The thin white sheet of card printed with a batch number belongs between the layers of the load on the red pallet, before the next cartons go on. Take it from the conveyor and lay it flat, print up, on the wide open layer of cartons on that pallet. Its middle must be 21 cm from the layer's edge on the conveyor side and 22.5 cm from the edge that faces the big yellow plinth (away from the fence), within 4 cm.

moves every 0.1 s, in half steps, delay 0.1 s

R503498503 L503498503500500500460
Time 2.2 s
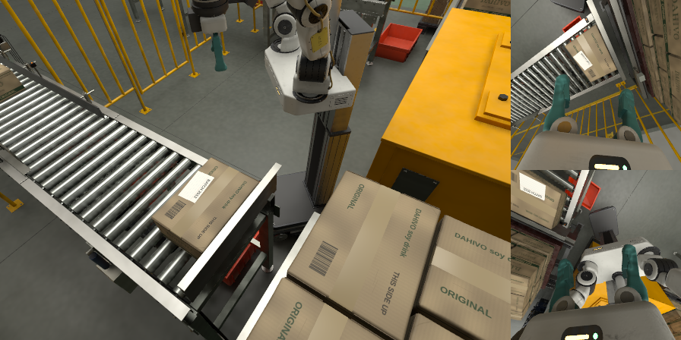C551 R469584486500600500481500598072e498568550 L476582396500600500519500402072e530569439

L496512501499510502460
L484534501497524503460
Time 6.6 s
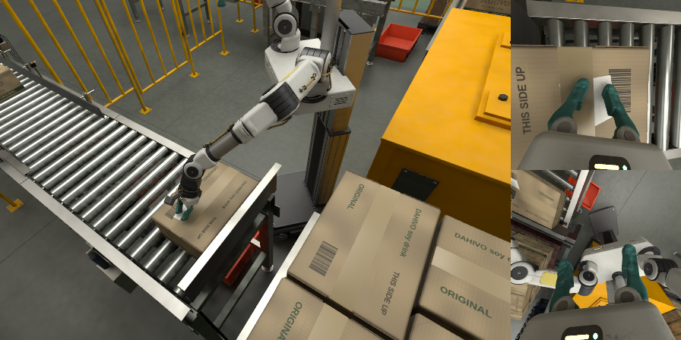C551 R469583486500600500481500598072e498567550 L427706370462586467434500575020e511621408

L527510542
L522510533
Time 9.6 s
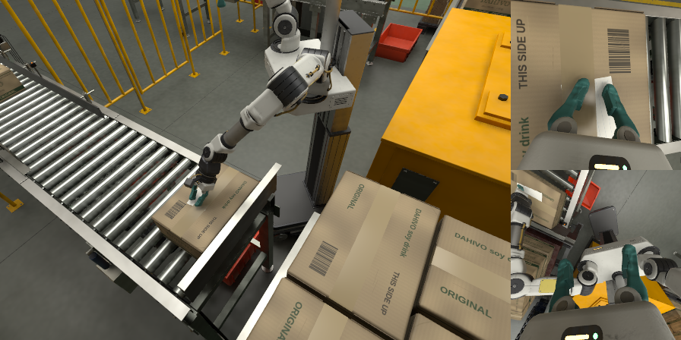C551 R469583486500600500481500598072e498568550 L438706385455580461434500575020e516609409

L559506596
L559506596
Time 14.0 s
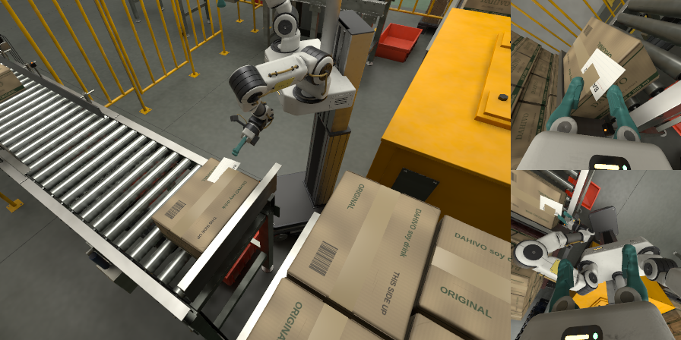C551 R469583486500600500481500598072e498568550 L471700435442528424482587546035e489619428

L507528510437502476500e438556661
L496532495441498477500e466558637
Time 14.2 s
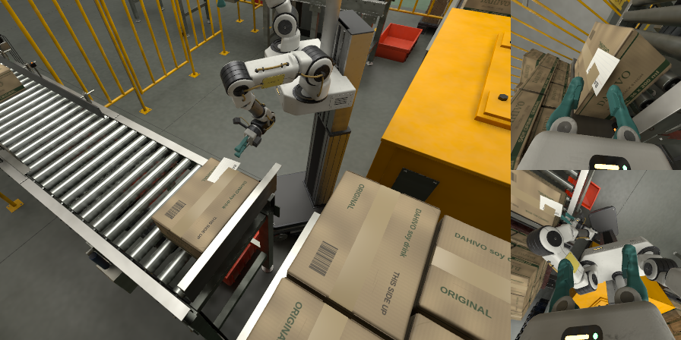C551 R469583486500600500481500598072e498568550 L472702436442516420491596526035e480624444

L483526471458496485500e485538594
L473516458477496492500e495518562
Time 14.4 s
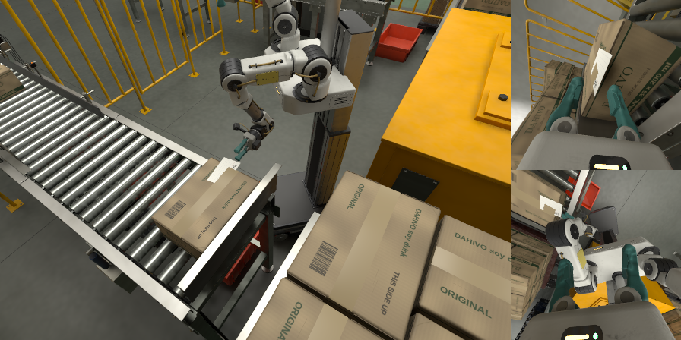C551 R469583486500600500481500598072e498567550 L471706435443504418498600506035e476630458

L474504460491498496500e498496536
L482500472e499494519
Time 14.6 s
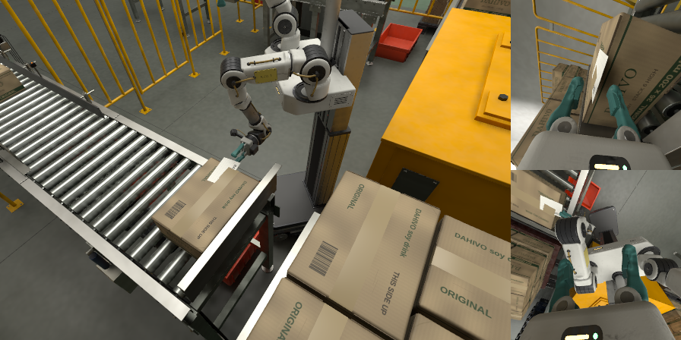C551 R469583486500600500481500598072e498567550 L468707430444500417499600500035e475632464

L492498486e500494506
L499498496e500498500
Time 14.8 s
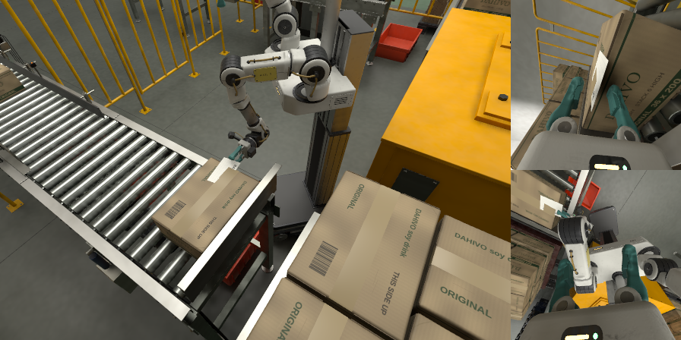C551 R469583486500600500481500598072e498568550 L466707428444499417500600499035e475631467

Le501500502
hold
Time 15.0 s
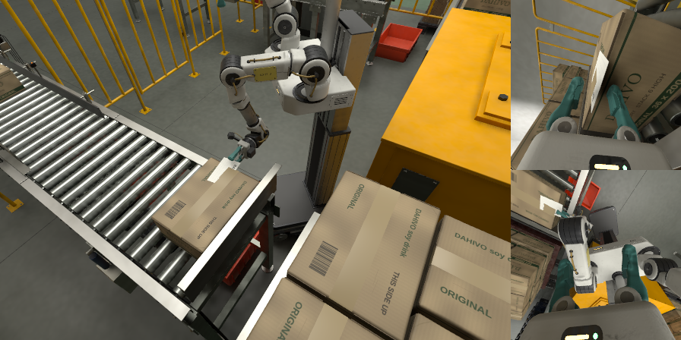C551 R469583486500600500481500598072e498568550 L466707428444500417500600500035e475631467

hold
L502500501500500500465
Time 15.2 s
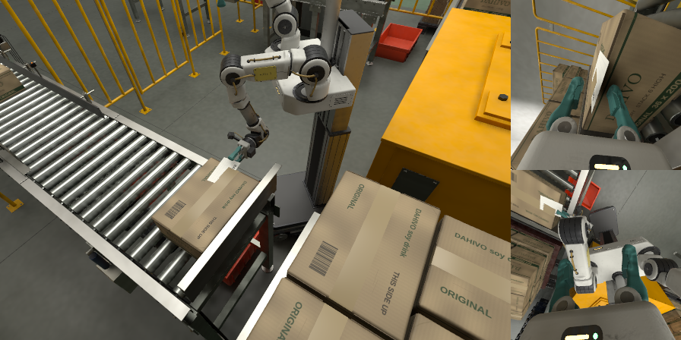C551 R469583486500600500481500598072e498567550 L466707428444500417500600500035e475631467

hold
hold
hold
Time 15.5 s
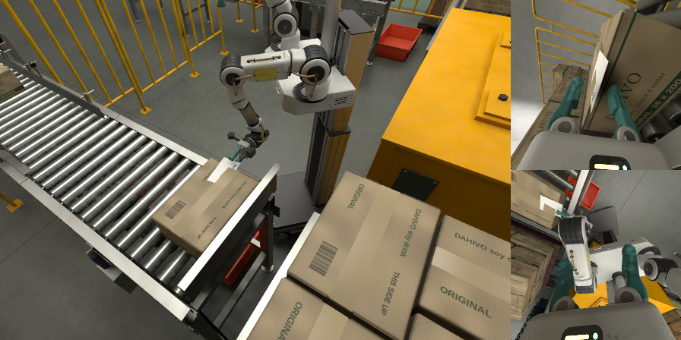C551 R469583486500600500481500598072e498567550 L466707428444500417500600500035e475631467

hold
hold
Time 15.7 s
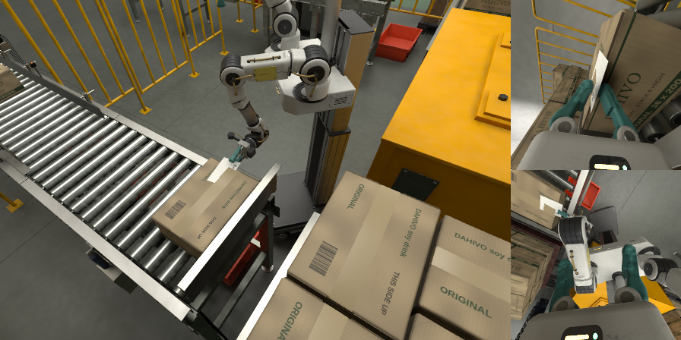C551 R469583486500600500481500598072e498567550 L466707428444500417500600500000e475631467

hold
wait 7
L500488500e499488511
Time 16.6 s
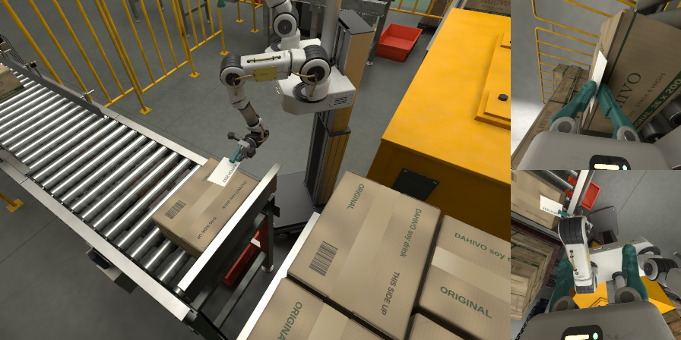C551 R469583486500600500481500598072e498567550 L466707428444500417500600500000e475631467

L500472500e500470521
L501448496e502448520
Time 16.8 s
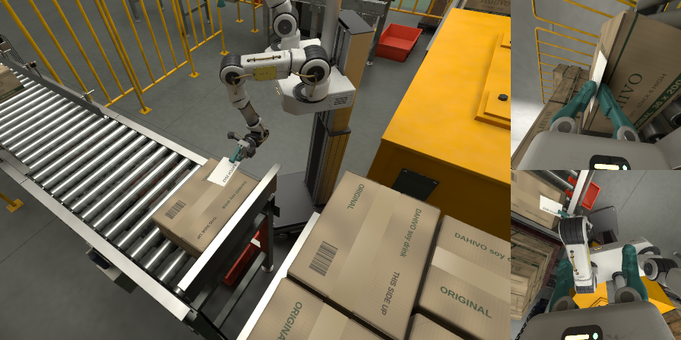C551 R469583486500600500481500598072e498568550 L466706428444500417500600500000e475631468

L501428489e505428511
L498414480
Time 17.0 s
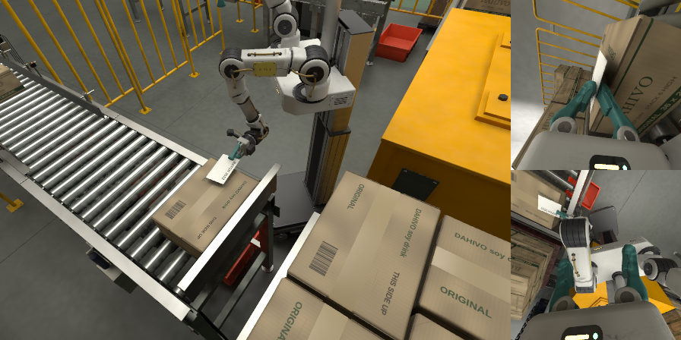C551 R469583486500600500481500598072e498568550 L466701427444500417500600500000e475626470

L495414468
L493420462
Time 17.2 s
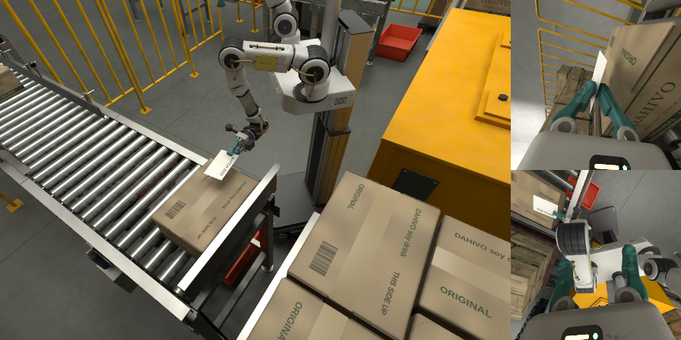C551 R469583486500600500481500598072e498568550 L466692425444500417500600500000e476617470

L492430459
L493448469
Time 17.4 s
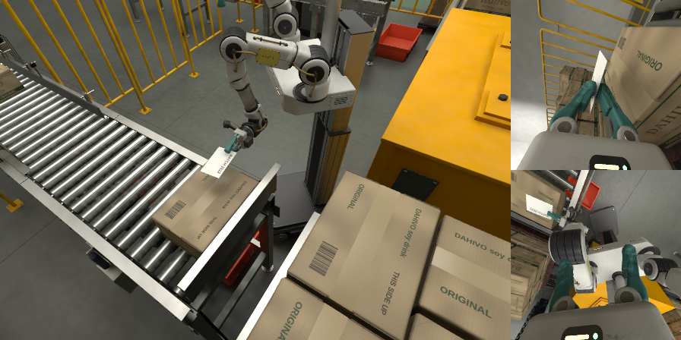C551 R469583486500600500481500598072e498568550 L465684421444500417500600500000e478609468

L498472484
hold
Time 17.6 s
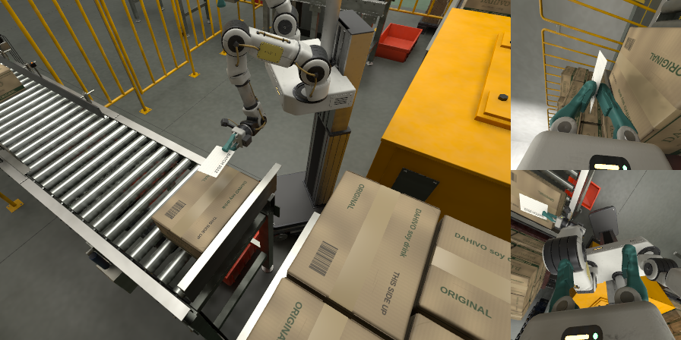C551 R469583486500600500481500598072e498568550 L464680418444500417500600500000e480603467

hold
hold
hold
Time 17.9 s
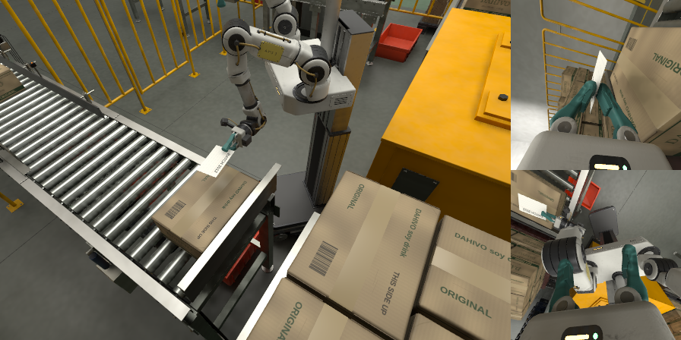C551 R469583486500600500481500598072e498568550 L464680417444500417500600500000e481602467

hold
hold
L502496501
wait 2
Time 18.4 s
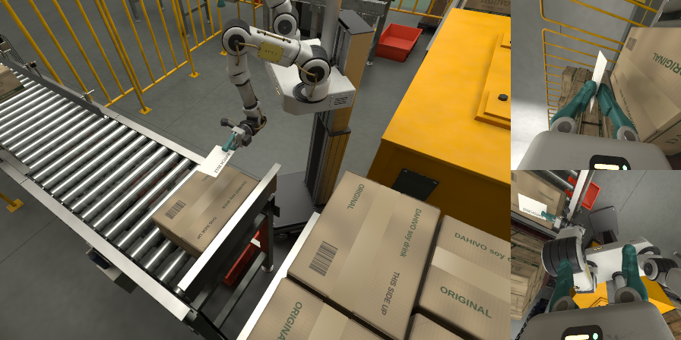C551 R469583486500600500481500598072e498568550 L464680417444500417500600500000e481602467

hold
L499480482502496499500
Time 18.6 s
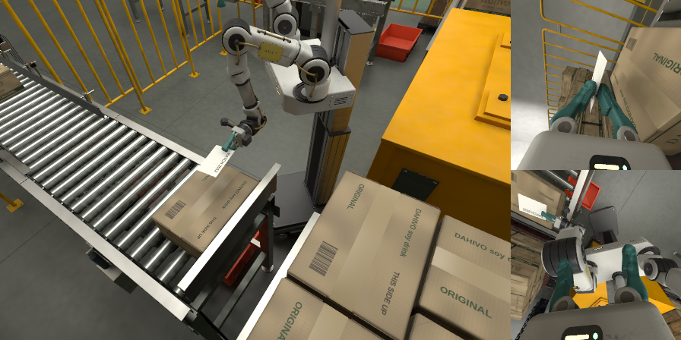C551 R469583486500600500481500598072e498568550 L464679417444500417500600500000e481602467

L495460460504492499500
L491442434506488500500
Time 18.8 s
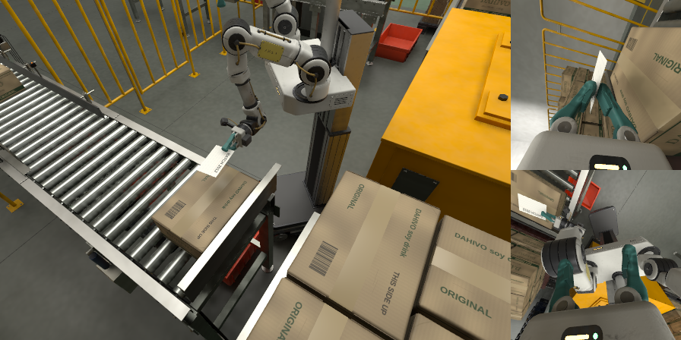C551 R469583486500600500481500598072e498568550 L464679416445500417500600500000e481601466

L493432417506486500500
L496430406506486500500
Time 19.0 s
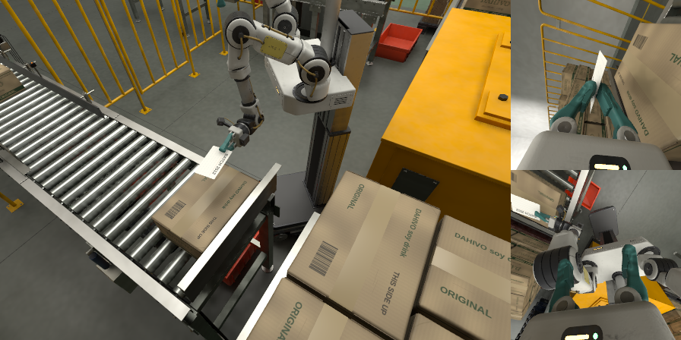C551 R469583486500600500481500598072e498568550 L462673410448502415500600502000e485594464

L501430402506486498500
L507434400506486498500
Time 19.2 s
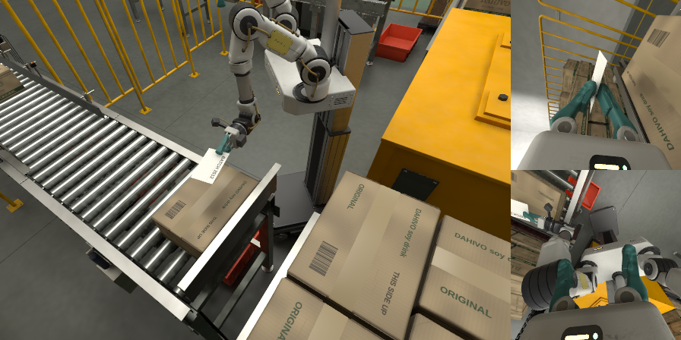C551 R469583486500600500481500598072e498568550 L462667401452504412500600504000e490587460

L513436399506484500500
L521442398506484500500
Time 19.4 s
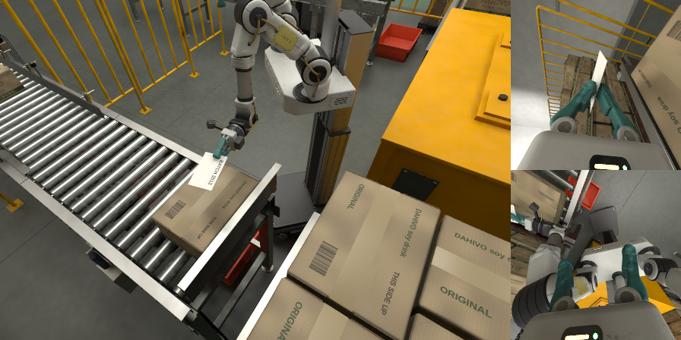C551 R469583486500600500481500598072e498568550 L462660391457506410500600506000e496582457

L527444397506484500500
L533446399506486500500
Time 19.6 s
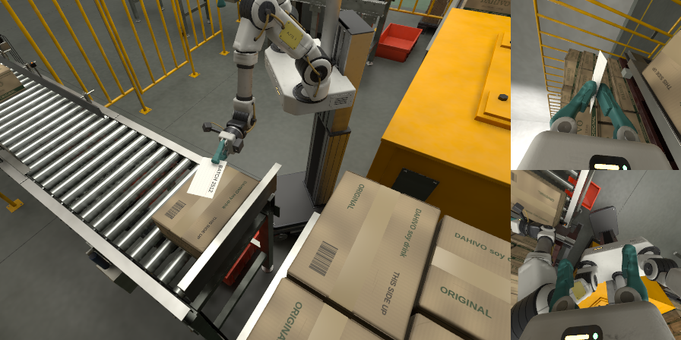C551 R469583486500600500481500598072e498568550 L463655380462508408500600508000e500578455

L538448400508486500500
L545452402508484500500
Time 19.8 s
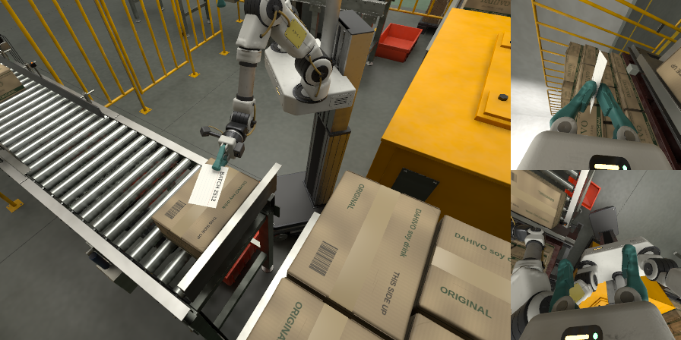C551 R469583486500600500481500598072e498568550 L465651372465509407499600510000e504576452

L552454404506484500500
L558456404506484498500
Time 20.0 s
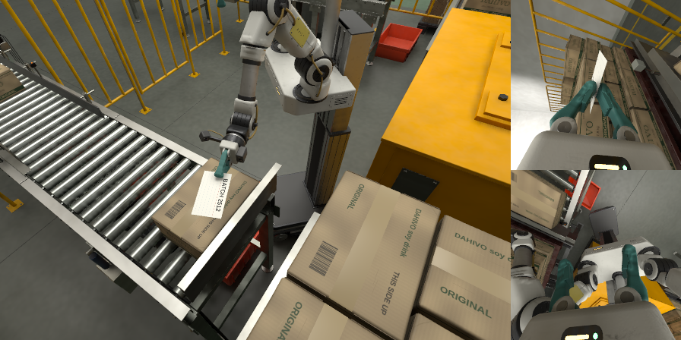C551 R469583486500600500481500598072e498568550 L470645360471513405499599513000e507575450

L563458407506486498500
L570462411506486500500
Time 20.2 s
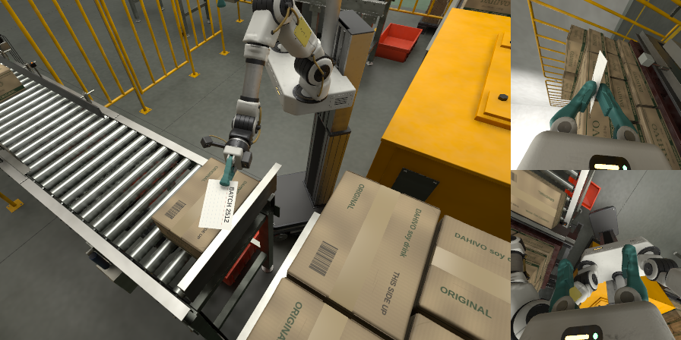C551 R469583486500600500481500598072e498568550 L475641350477514404498599515000e509574447

L578464415504484501500
L582466422504484501500
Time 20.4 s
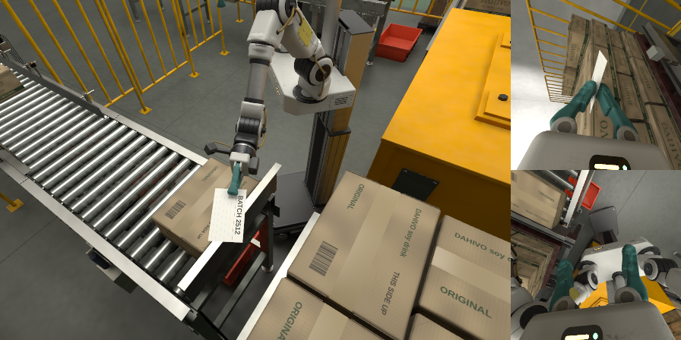C551 R469583486500600500481500598072e498568550 L482637340481516403498598517000e511574444

L587468425506484500500
L594470429506484500500e512508469
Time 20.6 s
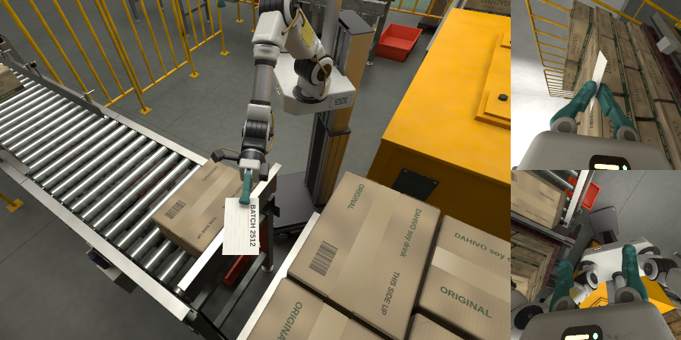C551 R469583486500600500481500598072e498568550 L487635334486518403497598518000e512575442

L599474432506484498500
L601478440504484499500
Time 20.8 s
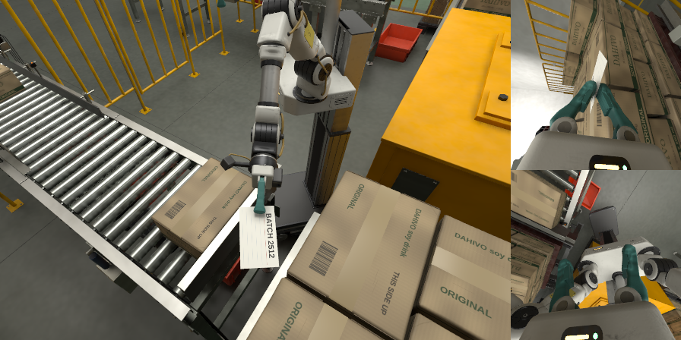C551 R469583486500600500481500598072e498568550 L498632325492520402496598521000e514575439

L607480444504484501500
L609484452504486501500
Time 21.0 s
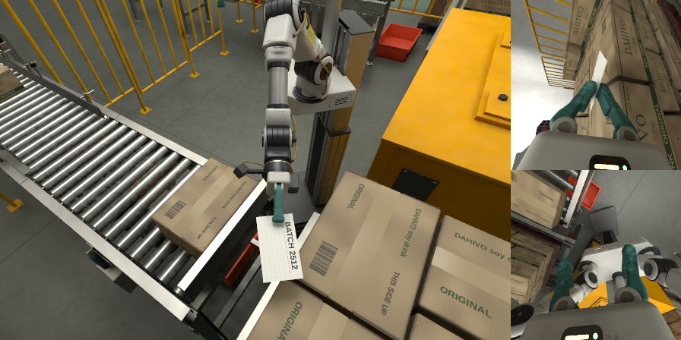C551 R469583486500600500481500598072e498567550 L508630318498522402495597522000e515576435

L613488457506486500500
L617492464506484498500
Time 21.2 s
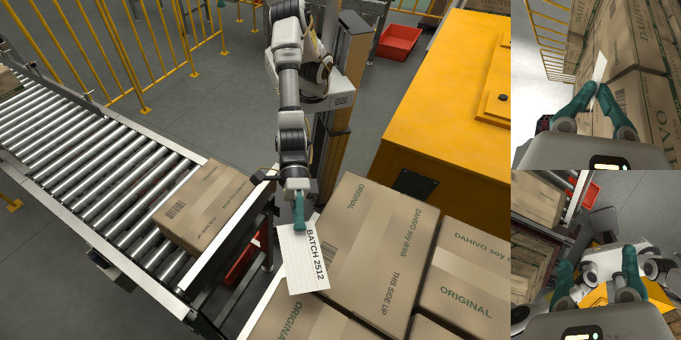C551 R469583486500600500481500598072e498567550 L519628313502524403493597523000e519577432

L618496468504484499500
L620504476504484501500
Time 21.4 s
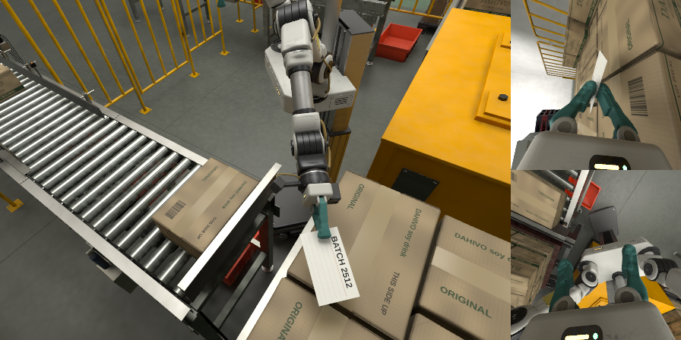C551 R469583486500600500481500598072e498567550 L530627308508526404493596525000e522578428

L617514481504484501500
L611526489504484501500
